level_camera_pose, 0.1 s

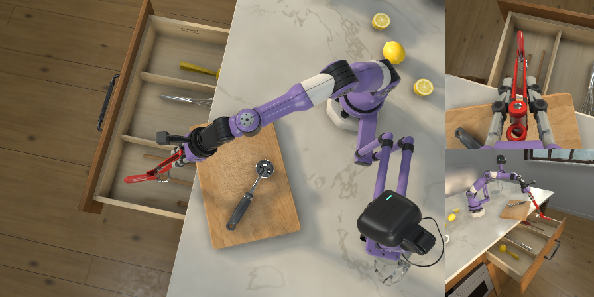R -120 837 186, -56 82 -10, -10 5 99, 18. Camera 1161, -1 97 24, 100 1 0
R470709296444582490490505599018

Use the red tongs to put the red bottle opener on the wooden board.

R475702299445583491490505599010
